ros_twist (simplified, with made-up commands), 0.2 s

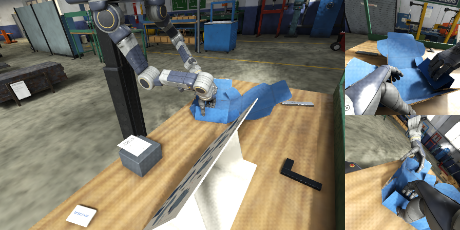R 455 -109 44, 1 1 -100, -9 100 1, 42, tips 16 32 123, 21 88 125, 4 89 125, -13 84 121, -27 82 109. L 416 80 59, 11 -69 -71, -99 -9 -7, 89, tips 15 10 124, 21 -96 126, 4 -92 125, -12 -93 121, -27 -92 108. Base. Camera 639 -867 521, -37 77 -53, 92 39 -8

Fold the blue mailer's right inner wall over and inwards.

right_twist: {linear: {x: 0.000, y: 0.000, z: 0.000}, angular: {x: 0.00, y: 0.00, z: 0.00}}
right_gripper: {position: 0.027}
right_thumb: {thumb_x: 0.000, thumb_y: 0.000, thumb_z: 0.000}
right_index: {index_x: 0.000, index_y: 0.000, index_z: 0.000}
right_middle: {middle_x: 0.000, middle_y: 0.000, middle_z: 0.000}
right_ring: {ring_x: 0.000, ring_y: 0.000, ring_z: 0.000}
right_little: {little_x: 0.000, little_y: 0.000, little_z: 0.000}
left_twist: {linear: {x: 0.000, y: 0.000, z: 0.000}, angular: {x: 0.00, y: 0.00, z: 0.00}}
left_gripper: {position: 0.086}
left_thumb: {thumb_x: 0.000, thumb_y: 0.000, thumb_z: 0.000}
left_index: {index_x: 0.000, index_y: 0.000, index_z: 0.000}
left_middle: {middle_x: 0.000, middle_y: 0.000, middle_z: 0.000}
left_ring: {ring_x: 0.000, ring_y: 0.000, ring_z: 0.000}
left_little: {little_x: 0.000, little_y: 0.000, little_z: 0.000}
cmd_vel: {linear: {x: 0.000, y: 0.000}, angular: {z: 0.00}}
